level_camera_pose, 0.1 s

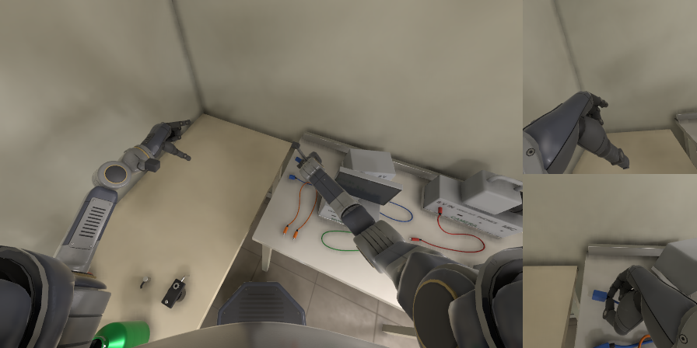R 183 738 553, -32 88 36, 75 0 66, 0, tips 17 38 106, 19 52 107, 7 45 63, -10 41 57, -22 41 51. L -236 477 452, 50 71 50, 0 58 -82, 71, tips 15 12 123, 15 -104 124, 6 -43 75, -10 -40 66, -21 -39 60. Base. Head 0 56. Camera 777, 0 83 56, 100 0 0
R546685388468588536575500566000t500500500i500500500m500500500r500500500l500500500 L441619363550571550500558418071t500500500i500500500m500500500r500500500l500500500 B500500500 E500500

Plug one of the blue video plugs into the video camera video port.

R546683388468587536575500566000t504520487i504482487l501499500 Li501498500
